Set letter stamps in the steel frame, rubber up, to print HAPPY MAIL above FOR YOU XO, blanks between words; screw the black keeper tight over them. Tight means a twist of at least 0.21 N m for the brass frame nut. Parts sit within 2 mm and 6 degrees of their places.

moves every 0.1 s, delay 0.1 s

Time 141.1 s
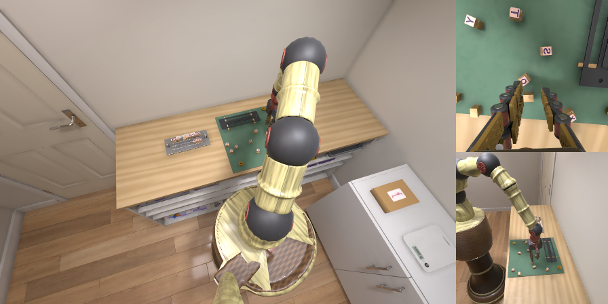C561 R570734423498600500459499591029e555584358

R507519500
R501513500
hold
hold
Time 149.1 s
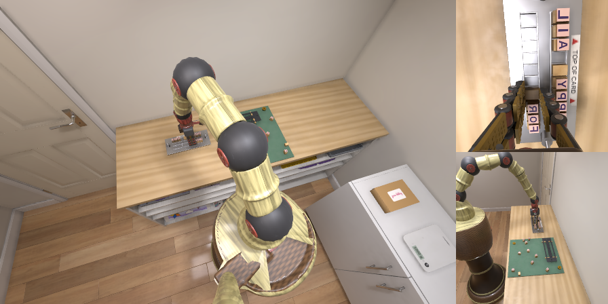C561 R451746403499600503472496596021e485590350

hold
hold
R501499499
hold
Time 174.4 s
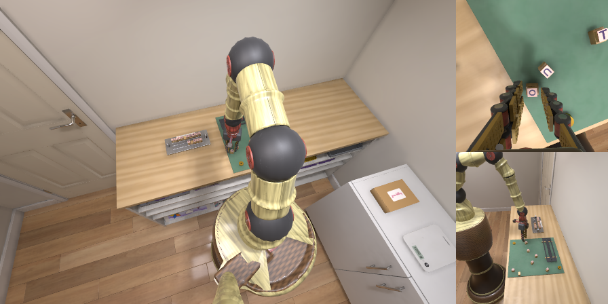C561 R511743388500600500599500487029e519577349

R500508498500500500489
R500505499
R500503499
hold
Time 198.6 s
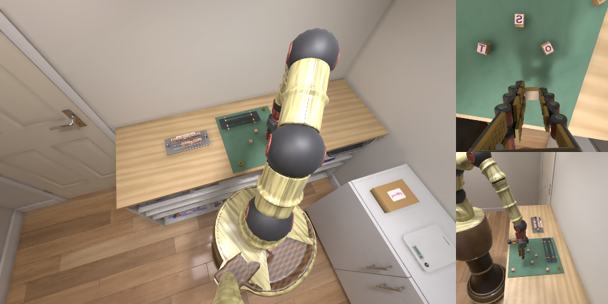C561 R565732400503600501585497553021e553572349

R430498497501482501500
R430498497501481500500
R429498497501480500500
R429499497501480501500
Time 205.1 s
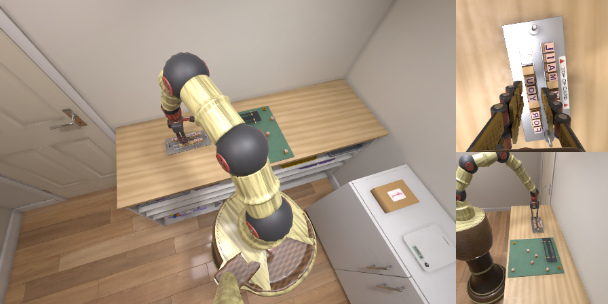C561 R444733402499600504486496599029e484582345

R570499526499529500500
R571499524499530499500
R571498524500531499500
R570498523500533499500
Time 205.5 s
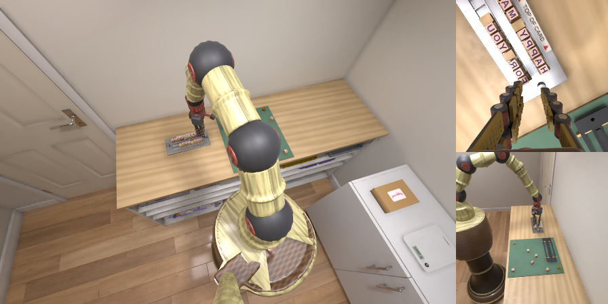C561 R471732411500600502525498597029e498580351

R570498524500534499500
R570499524500535499500
R570499525500535499500
R569499524500535499500
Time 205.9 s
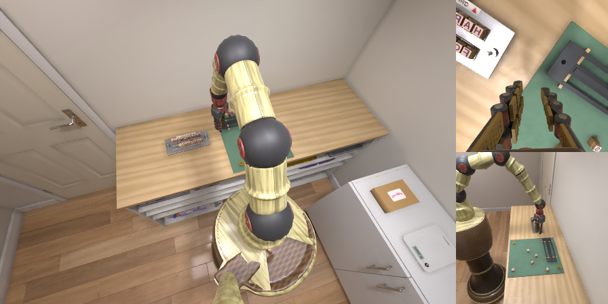C561 R499732421500600501566499575029e514580357

R569498524500536499500
R569498524501536499500
R569498524501535499500
R569499524500533500500
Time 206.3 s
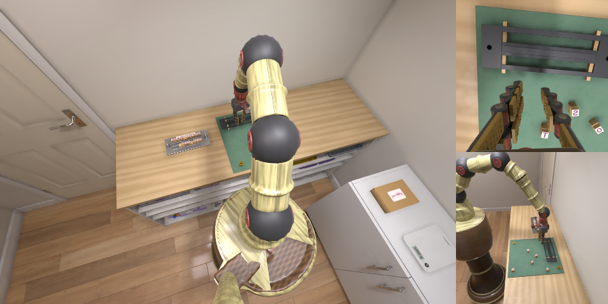C561 R526732431500600500594500535029e530584362

R569499524500533500500
R569499524500532499500
R567499524501530499500
R562502521501528499500
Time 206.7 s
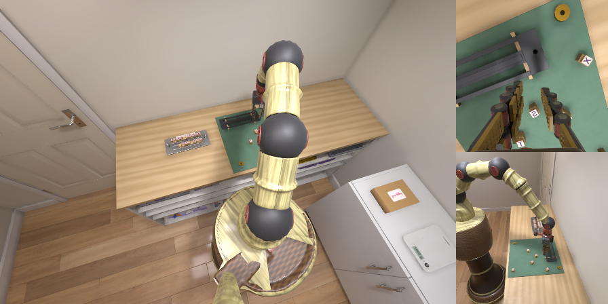C561 R554733441499600499599500490029e545590366

R553507518501526499500
R537514512501523499500
R520519506501520499500
R507518501501513499500
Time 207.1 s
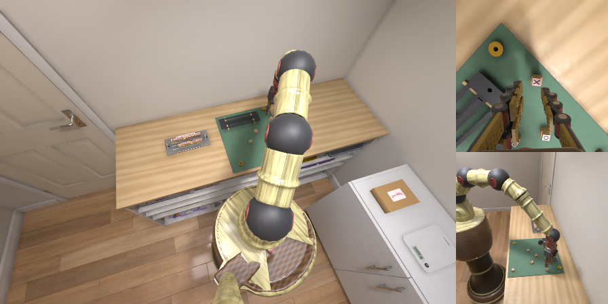C561 R575736449499600500589501454029e556600369

R500512500
hold
R499500499
hold
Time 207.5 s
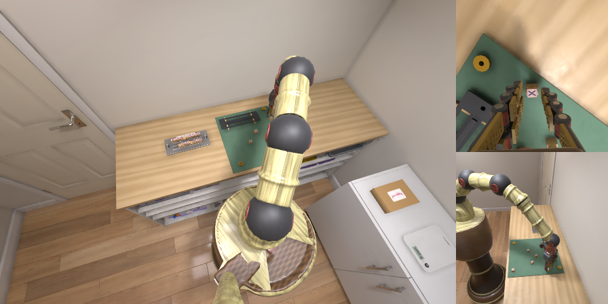C562 R577742449500600500583500444029e558604370

hold
hold
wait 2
R498497497
hold
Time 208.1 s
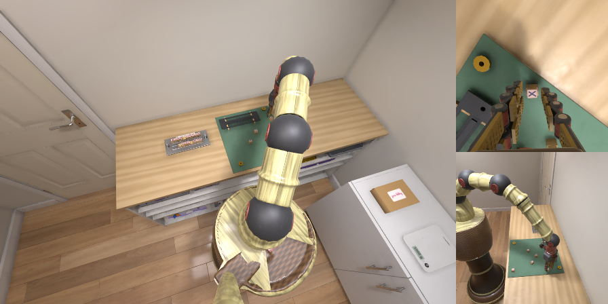C561 R577742449500600500583500445029e558604371

hold
R499498498
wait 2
R500499498
R500501498499501500500
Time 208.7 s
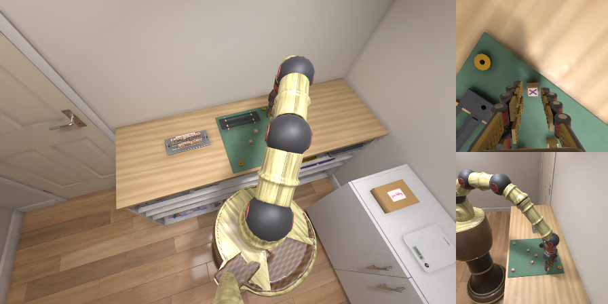C561 R577742449500600500583500445029e557604370

R500505498
R500507498
R500508498
R500508499501500500489
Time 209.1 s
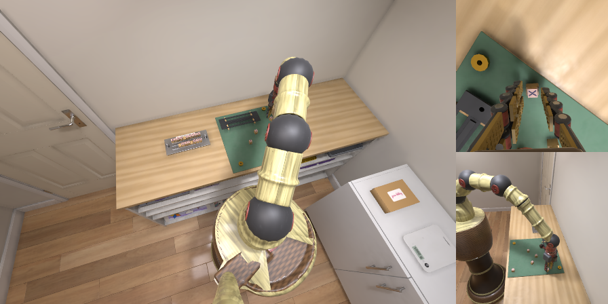C561 R577744449500600499583500444029e558606371

R500505499
R500502498
R500499498
hold
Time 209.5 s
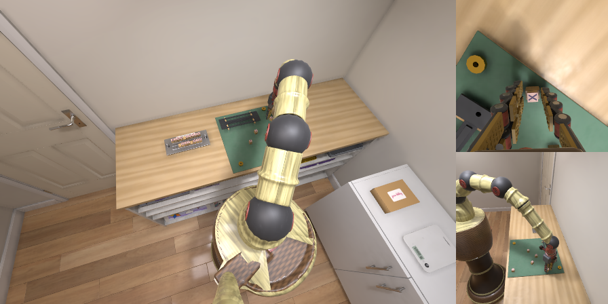C561 R577747449500600500583500444027e558608372

hold
R500488499
R498476498500500500495
R488463495500502500500
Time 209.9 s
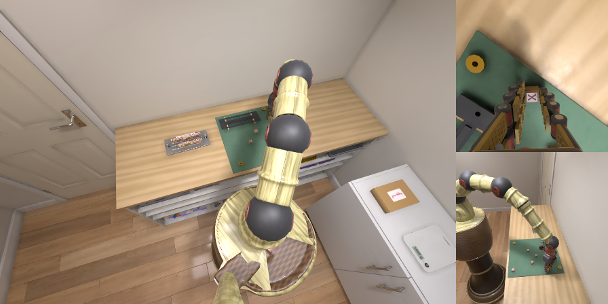C562 R577747448500600500583500444022e558607371

R473460488499504500500
R453470482499505499500
R438484477499506499500
R430496474499507499500
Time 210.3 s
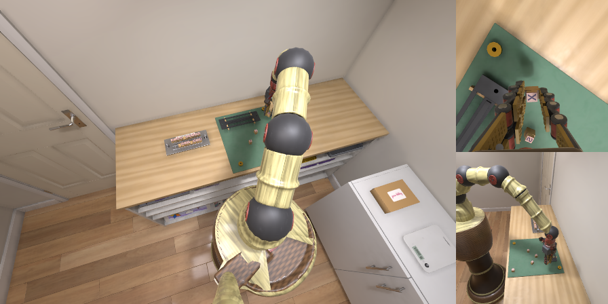C561 R567733446500600500580500440021e551594367

R430497474499508499500
R430498474498509500500
R431498473498509500500
R431498474499509500500
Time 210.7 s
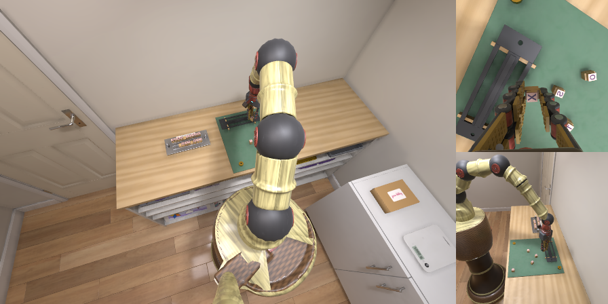C561 R540732436502600499573497432021e536587364

R430498473499509500500
R430498473499510500500
R430498474499510500500
R430499474499510500500
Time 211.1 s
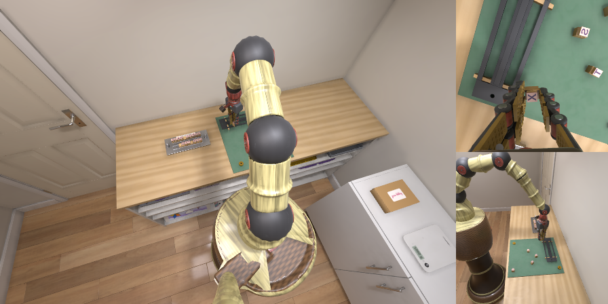C561 R512732426503600497564496423021e520583360

R430499475499510500500
R430498475499510500500
R430498474499510500500
R430497475499510501500
